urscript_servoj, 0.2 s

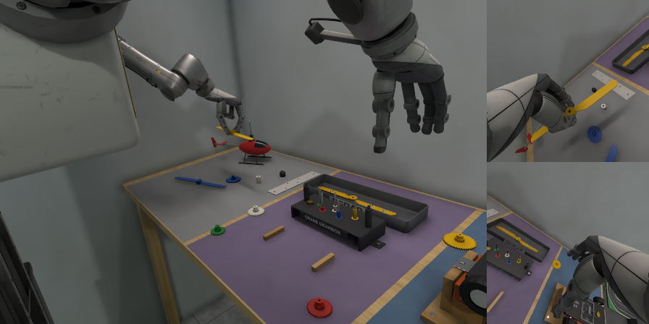R joints 57 72 -54 135 -129 82 -104, 483 -214 273, 0 0 -100, 100 0 0, 104, tips 9 -10 133, 25 112 135, 7 113 135, -11 113 131. L joints 48 91 -86 127 23 -39 82, 530 386 182, -1 -1 -100, -100 9 1, 14, tips 16 -36 134, 25 -67 135, 7 -66 135, -11 -46 60. Torso joints 812. Base. Camera 37 -474 424, 49 80 -34, 83 -55 -12
servoj([0.9996, 1.2560, -0.9473, 2.3592, -2.2448, 1.4325, -1.8123]) # right
rq_move(0) # right
set_thumb([0.009, -0.010, 0.133]) # right
set_index([0.025, 0.112, 0.135]) # right
set_middle([0.007, 0.113, 0.135]) # right
set_ring([-0.011, 0.113, 0.131]) # right
servoj([0.8447, 1.5831, -1.4930, 2.2240, 0.3977, -0.6769, 1.4253]) # left
rq_move(220) # left
set_thumb([0.016, -0.036, 0.134]) # left
set_index([0.025, -0.067, 0.135]) # left
set_middle([0.007, -0.066, 0.135]) # left
set_ring([-0.011, -0.046, 0.060]) # left
set_torso([0.812])
set_base([0.000, 0.000, 0.0000])

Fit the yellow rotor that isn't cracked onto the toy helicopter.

servoj([0.8928, 1.5267, -1.4406, 2.1493, 0.5069, -0.8820, 1.5808]) # left
rq_move(254) # left
set_thumb([0.016, -0.047, 0.131]) # left
set_index([0.024, -0.062, 0.134]) # left
set_middle([0.006, -0.062, 0.133]) # left
set_base([0.000, 0.000, -0.0001])
